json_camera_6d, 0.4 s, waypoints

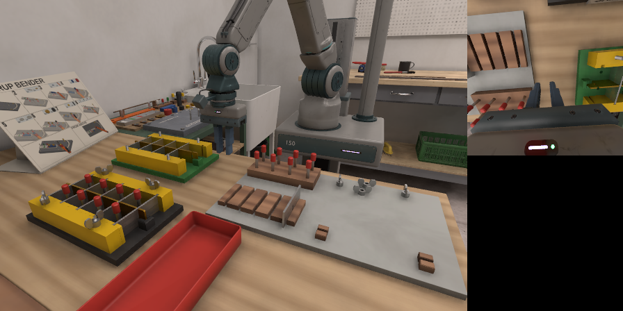R -25 -18 710, 2 92 40, -88 -17 44, 18. Base. Camera 371, -3 -92 -40
{"arm": {"position": [-0.025, -0.018, 0.710], "rotation": [-0.470, 0.364, -0.804, -0.883, -0.172, 0.438], "gripper": 0.018}, "base": [0.000, 0.000, 0.000]}

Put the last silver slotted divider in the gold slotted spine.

{"arm": {"position": [0.085, 0.018, 0.613], "rotation": [-0.469, 0.363, -0.805, -0.883, -0.168, 0.439], "gripper": 0.018}, "base": [0.000, 0.000, 0.000]}
